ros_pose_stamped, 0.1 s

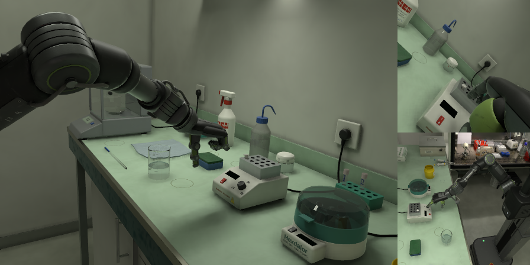R 623 -111 133, 26 0 -97, 97 0 26, 60, tips 16 -1 113, 17 100 109, 7 50 71, -12 46 63, -26 44 58. Camera 148 -805 414, 51 82 -26, 86 -52 5
pose: {position: {x: 0.6233, y: -0.1113, z: 0.1327}, orientation: {x: 0.701, y: 0.701, z: 0.091, w: 0.092}}
gripper: {position: 0.0600}
thumb: {thumb_x: 0.0159, thumb_y: -0.0014, thumb_z: 0.1134}
index: {index_x: 0.0170, index_y: 0.0998, index_z: 0.1089}
middle: {middle_x: 0.0066, middle_y: 0.0499, middle_z: 0.0706}
ring: {ring_x: -0.0122, ring_y: 0.0460, ring_z: 0.0633}
little: {little_x: -0.0260, little_y: 0.0437, little_z: 0.0580}

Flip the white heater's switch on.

pose: {position: {x: 0.6239, y: -0.1106, z: 0.1298}, orientation: {x: 0.701, y: 0.701, z: 0.091, w: 0.092}}
gripper: {position: 0.0466}
thumb: {thumb_x: 0.0159, thumb_y: 0.0106, thumb_z: 0.1134}
index: {index_x: 0.0160, index_y: 0.0908, index_z: 0.1119}
middle: {middle_x: 0.0066, middle_y: 0.0499, middle_z: 0.0701}
ring: {ring_x: -0.0122, ring_y: 0.0465, ring_z: 0.0626}
little: {little_x: -0.0259, little_y: 0.0438, little_z: 0.0579}
